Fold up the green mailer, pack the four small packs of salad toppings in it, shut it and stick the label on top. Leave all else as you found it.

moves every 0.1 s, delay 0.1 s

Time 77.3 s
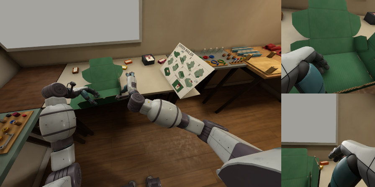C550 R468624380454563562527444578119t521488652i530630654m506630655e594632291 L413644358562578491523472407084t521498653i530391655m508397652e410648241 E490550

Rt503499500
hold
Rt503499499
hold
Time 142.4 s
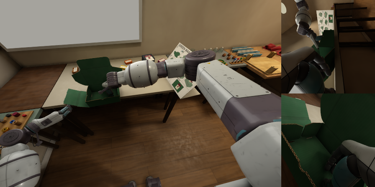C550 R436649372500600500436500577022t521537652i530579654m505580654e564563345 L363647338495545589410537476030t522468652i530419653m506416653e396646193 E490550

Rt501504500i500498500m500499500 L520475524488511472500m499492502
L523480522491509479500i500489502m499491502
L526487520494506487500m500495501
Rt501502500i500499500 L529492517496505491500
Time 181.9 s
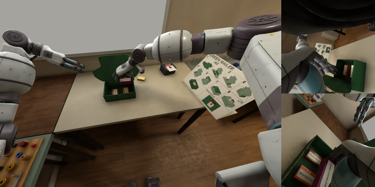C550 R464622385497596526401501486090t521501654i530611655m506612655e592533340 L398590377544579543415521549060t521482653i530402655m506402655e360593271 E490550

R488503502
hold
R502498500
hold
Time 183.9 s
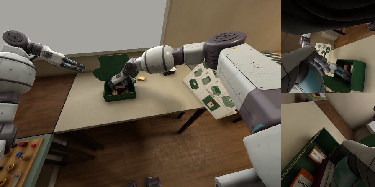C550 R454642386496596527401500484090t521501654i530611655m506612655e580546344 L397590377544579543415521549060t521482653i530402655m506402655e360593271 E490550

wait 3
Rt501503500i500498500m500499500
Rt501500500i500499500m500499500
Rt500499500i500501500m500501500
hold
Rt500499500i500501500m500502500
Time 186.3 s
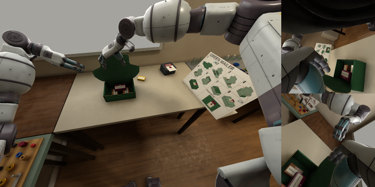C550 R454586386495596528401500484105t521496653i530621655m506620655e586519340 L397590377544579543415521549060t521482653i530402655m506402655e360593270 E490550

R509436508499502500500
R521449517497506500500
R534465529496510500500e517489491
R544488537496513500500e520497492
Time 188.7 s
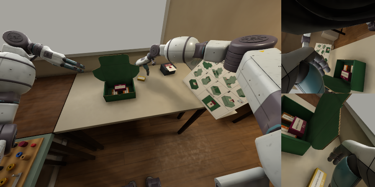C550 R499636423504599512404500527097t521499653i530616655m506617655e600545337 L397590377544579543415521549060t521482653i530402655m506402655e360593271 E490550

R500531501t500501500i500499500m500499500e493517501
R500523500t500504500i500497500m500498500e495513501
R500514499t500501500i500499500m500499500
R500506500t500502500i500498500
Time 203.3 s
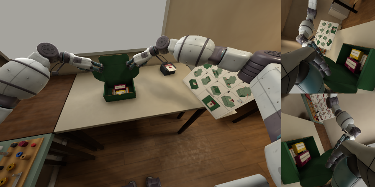C550 R485604401458580543414480453051t520519653i529589655m506592655e618553327 L420602390526580554403520515045t520477653i530416655m506408655e351585264 E490550

R496500492500518501500t501501500i500493500m500494500e507464498 L506501494501482500500t502494499i500504499m500503499
R496500492500515501500i500493500m500494500 L505501494501485500500t503483497i499508497m500507498
R497500495500511500500i500493500m500494500 L504501496500489499500t504475495i499512495m500510497
R497500497500509500500i500493500m500493500 L504500498500491499500t503476495i500512496m500508498
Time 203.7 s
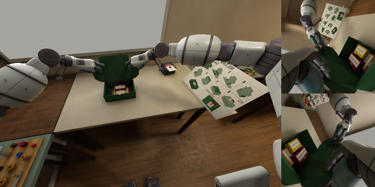C550 R484604399469580552405479475045t520517653i529580655m506586655e621540325 L422603387511580559402520492037t520474652i530425654m506409654e347584255 E490550

R498501498500508500500i500493500m500493500e494472503 L504500499500491500500i500508498m500506499
R497501495499508500500i500493499m500493499 L505500498501491500500t502489497i500505499m500505500
R496501493499509500500i500493500m500498499 L507500497500491500500t501492498m500506499
R495499494500510500500i500494500 L507500497500491500500t501489497i500507498m500509498
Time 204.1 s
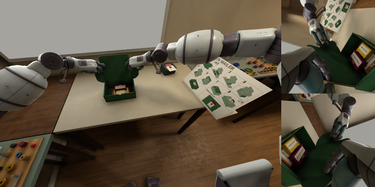C550 R484604397476580555403480487037t520517653i529571655m506578655e619529326 L423603386504580560405521479010t522456649i529436650m506416653e345582252 E490550

R495501496500510500500t501507500i500498500m500499500 L507500498500490500500t501488497i500508498e498496497
R493501496500509500500t502516499i500494497m500495499 L509501498500491500500t502487497i500508498m500507499
R491500496501508500500t502525496i500489494m500492497 L509500498501493500500t503486496i499509497
R491501495t502527494i500487494m500492497 L510502498i499510497m500504500
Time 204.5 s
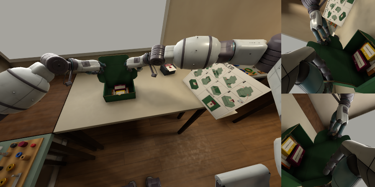C550 R481605395483580558402480500028t521522653i529565654m506576654e620540326 L426603385496580560408520466004t521455650i530438651m506423652e344582252 E490550

R492500496501500500500i500492496 L509502498500500500500t502490497i500508498m500502501
R494500497501497499500t502516496i499492498m500492499 L508502499501504501500t502494499i500506499
R496501497502495499500i499491498m500493499 L507503499502506503500t502498500i500503499m500499501
R499502497503492498500t502516496i499488497m500493499 L505504498502508504500t501501501i500501500m500497501
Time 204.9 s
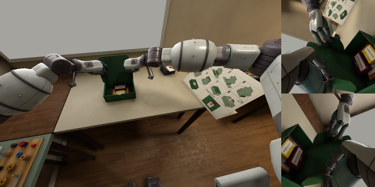C550 R479605393485579559402480501002t522539651i529556650m506567652e619544327 L429603384495579561409520465003t521455651i530438653m506427653e345583252 E490550

R501504498504491497500 L504505497502509504500t502502501i500499500
R502505499504491497500t502519494i500487494 L503505498503510504500t502503501i500498501m500497501
R502505499504492497500 L503505499502508503500t501502501i500497501
Rt503520494m500498500 L501503500501505502500t500500501i500487502m500500501
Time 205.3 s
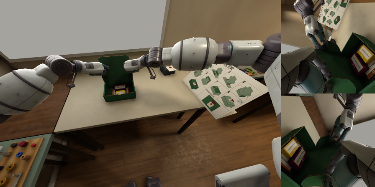C550 R478606392480577561402484489000t521538652i529554652m506561652e619539327 L431604383498577564404516477010t521460652i530437653m506424654e345582253 E490550

L501501501
hold
Lt500497500
hold
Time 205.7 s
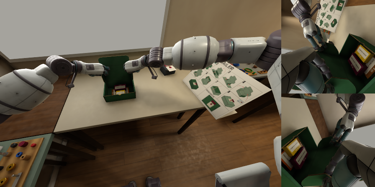C550 R479606391479575562402486485000t521538652i528555652m506561652e619536327 L432605383499576565403514482018t521463654i530425655m506423655e345582253 E490550

R500501501 L500501501t500496499
Lt501496499
Lt501496499
Ri500486493m500499499 Lt501496499
hold
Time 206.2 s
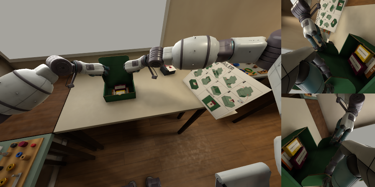C550 R479606391479576562402486485000t521538652i528555652m506561652e619536327 L432605383499576565403514482017t521461654i530424655m506423655e345582253 E490550

R500502501
R500505502 L500501501
R500506502500499501500 L500501502
R500506502 Lt501497499
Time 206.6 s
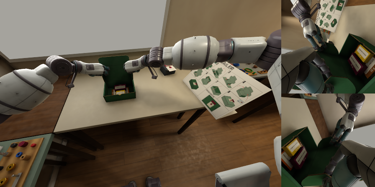C550 R479606392479576562402486485000t521538652i529554652m506561652e619536327 L431605383499576565403514482016t521460653i530424655m506423655e345582253 E490550

hold
hold
R495507499501500500500 L504502498502500500500t500500499i500497500m500498500
R492509494503500500500m500500501 L508504494504500500500t500504499i500493500m500494500
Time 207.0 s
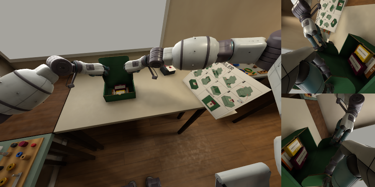C550 R479606392478575562403485484000t521538652i529554652m506561652e619536327 L431605384499576565403514482016t522460653i530424655m506423655e345583253 E490550

R495513487506500501500 L510508488506500501500t500508499i500491500m500491500
R500514483508500502500t503519494m501497498 L510509485508500502500t500511499i500490500m500490500
R503518481509500502500 L511512482509500502500t500513499i500489500m500489500
R503519481510500502500 L511514483510500501500t500515499i500489500m500489500
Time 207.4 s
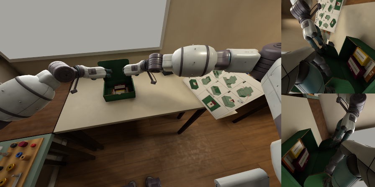C550 R477609387477570568403485483000t521539651i529555652m506560652e621549325 L435608379498570571403514483036t522471652i530415655m506414655e344585248 E490550

R502521483510500502500 L509517485510500501500t500514499i500489500m500489500
R502522484510500502500 L508518486509500502500t500514500i500490500m500490500
R502523486509500502500t505519494i499485492m500499500 L508520487509500502500t500513500i500489500m500490500
R502524487509499501500 L508521488510500502500t500511500i500491500m500492500
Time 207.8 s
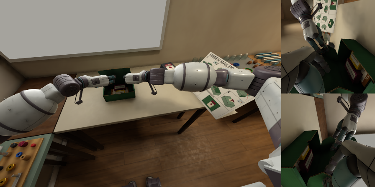C550 R479616380476559577403485481000t520539651i529555652m507559651e626567318 L439614372496560580402515484071t522491652i530400655m506400655e344590239 E490550

R501524489510500501500 L505521489510501502500t500506500
R501524491509500502500 L501519489509500501500t500501501
R502516494506500501500 L499508482506500501500t500496501
R503507498 L498495473t500492501
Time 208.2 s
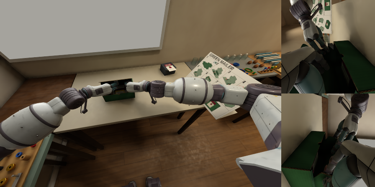C550 R479624375474548584403486479000t520539651i530555652m507560651e628583309 L441621368495548588402514487090t521502652i530392655m506392655e346598230 E490550

R503502501t506517495i498483492m500499500 L487487471t500492501
R503502501 L474490472
L459492478498499499500
L450493484495496496500
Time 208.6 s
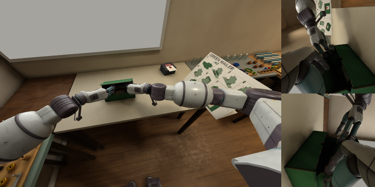C550 R480626375474545585403486478000t520539651i529555652m507561652e629585307 L436618356495546589402514487081t522493653i530392655m506392655e340591219 E490550

L450489492488490491500
L456485498481484485500
L466481503476480482500
L474481506474479481500
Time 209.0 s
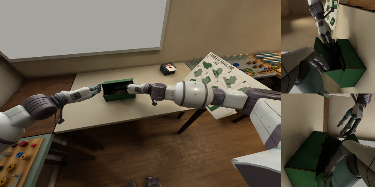C550 R480626375474545585403486478000t520539651i529555652m507560652e629585307 L416614351490561579407523471081t522493653i530392655m506392655e333572209 E490550

L479482508474478480500
L481483509474478480500
Rt507518495i499483491 L483483509474478480500
L483483509474478480500
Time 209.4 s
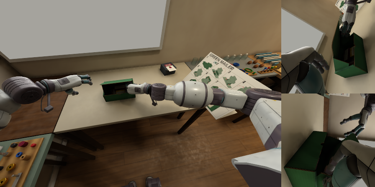C550 R480626375474545585403486478000t520539651i529555652m507560652e629585307 L406608352493588547430529435081t521493653i530392655m506392655e333571214 E490550

L485485510474479480500
L486486511474479481500
Ri499481490m500499500 L487487511473479481500
R501501501 L488488512473478481500
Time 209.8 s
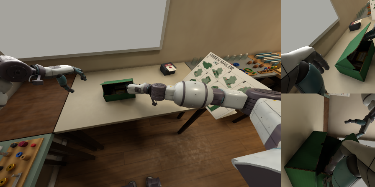C550 R480626375474545585403486478000t520539651i529556652m507561652e629585307 L400601355512599510462514409081t521493653i530392655m506392655e335575225 E490550

L491490514474478481500
L495492515474479481500
L501496518474479480500e512505534
Rt508517495 L509499523475479481500e514506536
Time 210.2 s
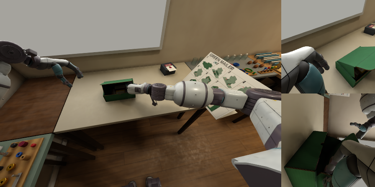C550 R480626375474545585403486478000t520540651i529556652m507561653e629585307 L397596359542588480492482402081t521493653i530392655m506392655e339578240 E490550

L524506531478482484500
L539513538482485487500
L549518541487489491500
L553519540491492494500
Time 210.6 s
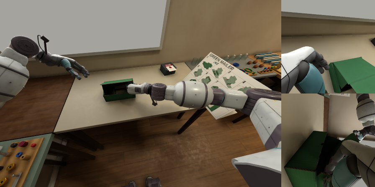C550 R481626375474545585403486478000t521539651i529556652m507561653e629585307 L408597371569565469508450414081t521493653i530392655m506392655e347583257 E490550

L554520539493494495500
L554520539494494495500
L554521540494493495500e536511538
Re501496502 L552521538495493495500e536509534
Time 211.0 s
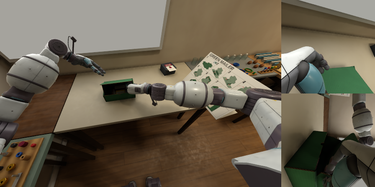C550 R480626375474545585403486478000t521539651i529556652m507561653e629585307 L431605387578554468511438422081t521493653i530392655m506392655e362590276 E490550

L541525527497495497500
Rt509517495m499500500 L528529515499497498500
L515534503502498500500
L509534496
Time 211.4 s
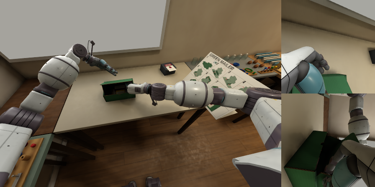C550 R480626375474545585403486478000t521539652i529556652m506561653e628584307 L448614399583547470512432428081t521493653i530392655m506392655e375594286 E490550

L504527491503499501500
L504516490
L502507493502500500500
L501503497
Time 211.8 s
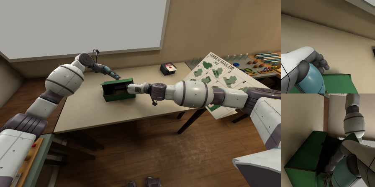C550 R481626375474545585403486478000t521539652i529556652m506561653e629584308 L451625397583549472514435425081t521493653i530392655m506392655e375600282 E490550

hold
hold
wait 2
L500500501
L500501501
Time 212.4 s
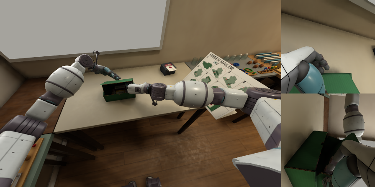C550 R481626375474545585403486478000t521539652i529556652m506561653e629584308 L452626396583549472513435425081t521493653i530392655m506392655e375601281 E490550

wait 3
Rt506513497i499485493m500501500 L500500501
Rt502504499i500495498m501500500 L500501501500499500500
Rt500499500i500501500m500500499 L500502502
Rm500501500
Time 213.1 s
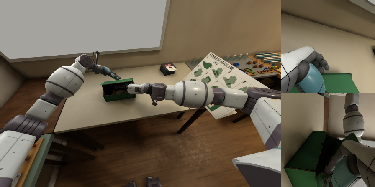C550 R481626375474545585403486478000t521539652i530556653m506562653e629584308 L452626396583549473514435425081t521493653i530392655m506392655e375601281 E490550

Rt501500500i500502501 L500502502
R501500500t501500500i500503501m500502501 L500502502500499500500
R502498497t501498500i500506501m500503501
R503495491i500507500m500503500
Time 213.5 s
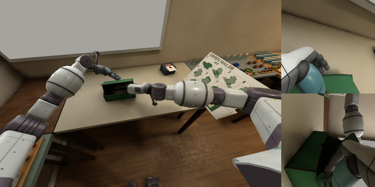C550 R481626375474546585403486478003t521537652i529557653m506563653e629584308 L452627397583549474514435425081t521493653i530392655m506392655e376601281 E490550

R506490481i500508501
R511484474499501501500t500501500i500506499m500503500
R519475477496505503500t500501501i500507501m500507501
R525465486491511505500t500502501i500509501m500507501
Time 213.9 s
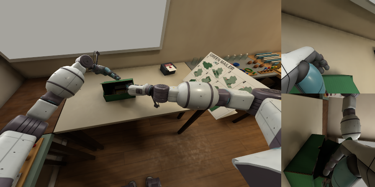C550 R483622368475546585403485479010t521535652i529564653m506566653e633582304 L452627397583549474515435425081t522493653i530392655m506392655e376601281 E490550

R523453496485519508500t500502501i500508501m500505501e511480498
R518444504481525511500t500503501m500503501e500481509
R512441509479528513500t500503500e489484519
R506444510478529513500t500503500e479488528 Lt496498500
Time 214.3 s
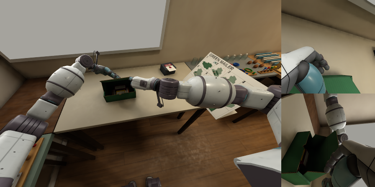C550 R493604365489560579404473507015t521537653i529573654m506573654e638575303 L451627397583549474514435425082t524494654i530392655m506392655e375601282 E490550

R495453512478529513500t500503500e463494539 Lt496497500
R482464514478529513500e448498547 Lt495497499
R465478518478529512500e434492554 Lt495497499
R451488521478528512500e422489554 Lt495497499
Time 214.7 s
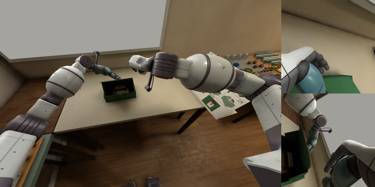C550 R493585369503582557423466554013t521541653i529574654m506574655e624572317 L452627397583549474515435425082t523494653i530392655m506392655e375601282 E490550

R440497521479528512500e417486549 Lt496497500
R436505521480527511500e414494540 Lt497498500
R435505522481527511500e413503529
R439507520482525511500e419510519
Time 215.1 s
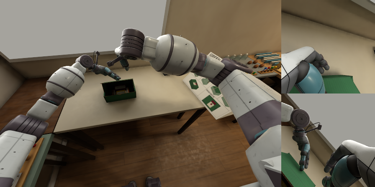C550 R471584376504596526457478588012t521541653i529574654m506574655e592568337 L452627397583549474515435425079t520491653i530392655m506392655e376601281 E490550

R461504512489516507500 Lt498499500
R485502504
hold
Lt498499500
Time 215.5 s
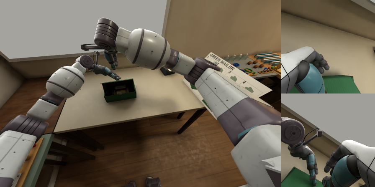C550 R454586380499600508481492598012t521541653i529574654m506574655e571570341 L452627397583549474514435425079t521491653i530392655m506392655e376601281 E490550

Lt499500500
hold
R499503498t500502500i501499500m500498500 L500501500499500500500t500501501
R503512485498500500500t500506500i501496500m500495500 L501501499497500500500
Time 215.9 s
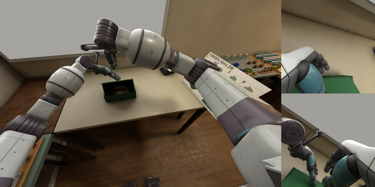C550 R454586380499600509481491598012t521541653i529574654m506574655e570570342 L452627397583549474515435425079t520491653i530392655m506392655e376601281 E490550

R507522471496499500500i500496500m500494500 L502501498496500499500t500501500
R509527464496499499500t500505500i500496500m500494500 L502502497495499499500
R509527463497499499500t500505500i500496500m500494500e510517493 L501502497494499499500
R507530465500500500500t500505500i500496500e512517492 Lt500502500
